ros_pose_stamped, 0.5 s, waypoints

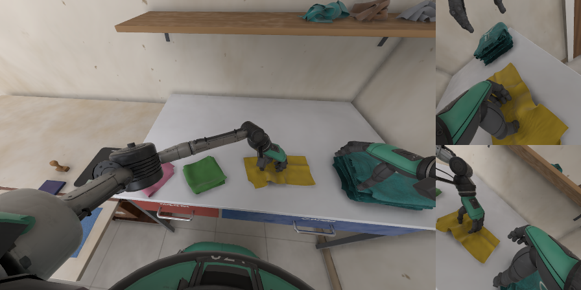R 366 -351 984, 17 9 -98, 95 25 19, 88, tips 15 -5 125, 21 99 125, 4 98 125, -13 99 122, -28 99 105. L 439 -171 835, -1 -1 -100, -8 100 -1, 45, tips 15 -15 123, 21 -75 125, 4 -75 125, -12 -73 122, -28 -75 110. Base. Head 6 46. Camera 110 8 1352, 64 7 -76, 10 -99 -1
right_pose: {position: {x: 0.3656, y: -0.3506, z: 0.9842}, orientation: {x: 0.606, y: 0.790, z: 0.089, w: 0.038}}
right_gripper: {position: 0.0883}
right_thumb: {thumb_x: 0.0147, thumb_y: -0.0048, thumb_z: 0.1248}
right_index: {index_x: 0.0208, index_y: 0.0985, index_z: 0.1254}
right_middle: {middle_x: 0.0041, middle_y: 0.0984, middle_z: 0.1253}
right_ring: {ring_x: -0.0126, ring_y: 0.0988, ring_z: 0.1215}
right_little: {little_x: -0.0275, little_y: 0.0986, little_z: 0.1053}
left_pose: {position: {x: 0.4390, y: -0.1713, z: 0.8350}, orientation: {x: 0.041, y: -0.999, z: 0.006, w: 0.005}}
left_gripper: {position: 0.0454}
left_thumb: {thumb_x: 0.0153, thumb_y: -0.0148, thumb_z: 0.1235}
left_index: {index_x: 0.0212, index_y: -0.0752, index_z: 0.1250}
left_middle: {middle_x: 0.0042, middle_y: -0.0753, middle_z: 0.1247}
left_ring: {ring_x: -0.0125, ring_y: -0.0728, ring_z: 0.1217}
left_little: {little_x: -0.0278, little_y: -0.0746, little_z: 0.1096}
base: {forward: 0.0000, left: 0.0000, turn_left: 0.000}
head: {pan: 0.101, tilt: 0.799}

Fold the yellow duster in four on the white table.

right_pose: {position: {x: 0.3656, y: -0.3508, z: 0.9844}, orientation: {x: 0.606, y: 0.790, z: 0.089, w: 0.038}}
right_gripper: {position: 0.0880}
right_thumb: {thumb_x: 0.0148, thumb_y: -0.0047, thumb_z: 0.1248}
right_index: {index_x: 0.0208, index_y: 0.0987, index_z: 0.1254}
right_middle: {middle_x: 0.0041, middle_y: 0.0986, middle_z: 0.1253}
right_ring: {ring_x: -0.0126, ring_y: 0.0992, ring_z: 0.1215}
right_little: {little_x: -0.0275, little_y: 0.0988, little_z: 0.1053}
left_pose: {position: {x: 0.4379, y: -0.1629, z: 0.8340}, orientation: {x: 0.041, y: -0.999, z: 0.003, w: 0.005}}
left_gripper: {position: 0.0521}
left_thumb: {thumb_x: 0.0152, thumb_y: -0.0141, thumb_z: 0.1240}
left_index: {index_x: 0.0215, index_y: -0.0792, index_z: 0.1250}
left_middle: {middle_x: 0.0035, middle_y: -0.0797, middle_z: 0.1248}
left_ring: {ring_x: -0.0125, ring_y: -0.0793, ring_z: 0.1217}
left_little: {little_x: -0.0278, little_y: -0.0811, little_z: 0.1096}
base: {forward: -0.0001, left: -0.0002, turn_left: 0.000}
